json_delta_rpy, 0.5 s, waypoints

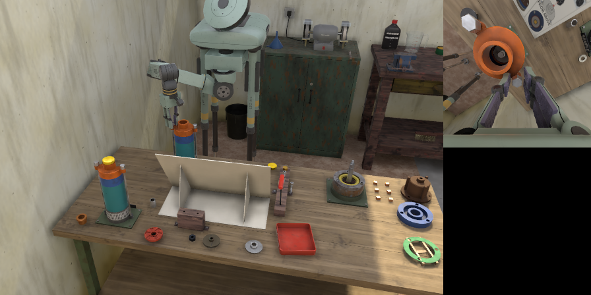R 632 -154 282, 0 0 -100, 82 -57 0, 25. Base. Camera 2137 406 1142, -83 -18 -53, -21 98 0

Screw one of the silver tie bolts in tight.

{"arm": {"position": {"x": -0.4, "y": -0.6, "z": -0.4}, "rotation": {"roll": 0.0, "pitch": 0.0, "yaw": 0.1}, "grip": 0.07}, "base": {"forward": 0.1, "left": 0.0, "turn_left": 0.0}}
